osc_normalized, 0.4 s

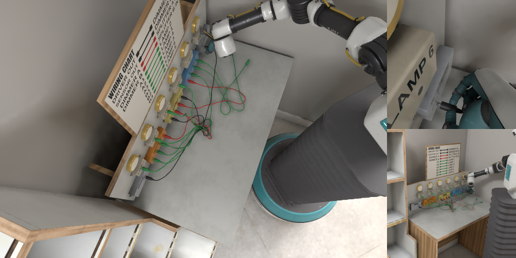R 248 -696 847, 42 -26 -87, -75 -63 -18, 0, tips 17 35 106, 19 57 108, 6 45 63, -10 43 56, -22 42 51. Base. Camera 581 -51 1985, -8 -28 -96, -89 46 -6

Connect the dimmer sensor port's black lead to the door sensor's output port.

[0.036, -0.039, 0.004, 0.000, 0.000, 0.000, 1.00, 0.008, 0.024, -0.019, 0.006, -0.021, -0.016, 0.000, 0.007, -0.007, 0.000, 0.000, 0.000, 0.000, 0.000, 0.000, 0.000, 0.000, 0.000]
